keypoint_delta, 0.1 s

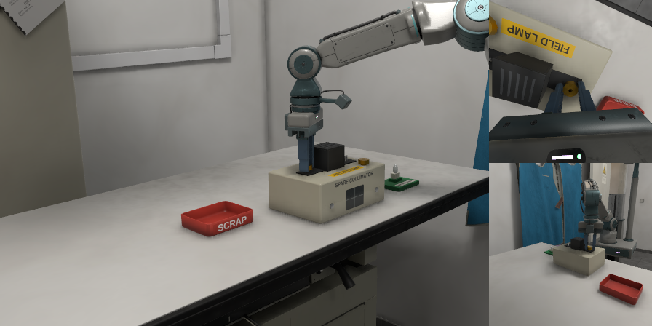R 126 318 1250, 0 100 1, -40 0 -92, 25. Camera 431, -1 24 97, 100 4 0

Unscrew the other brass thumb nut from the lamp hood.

R499500500479500494524500506
